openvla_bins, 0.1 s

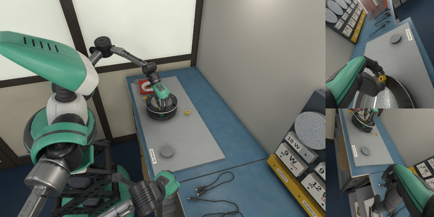R -3 290 650, 2 74 67, 50 -59 64, 30, tips 16 16 107, 16 78 107, 6 43 74, -10 40 66, -21 39 60. L -11 -9 1055, 2 74 68, -64 -51 57, 17, tips 14 -32 123, 25 -63 125, 6 -65 125, -10 -42 56, -22 -41 51. Base. Camera 1605, -1 -74 -67

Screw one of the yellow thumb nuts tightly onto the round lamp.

128 128 128 128 128 128 79 128 128 128 128 128 128 128 128 128 128 128 128 128 128 128 128 128 128 129 156 153 6 128 128 128 128 128 128 128 128 128 128 128 128 128 128 128 128 128 128
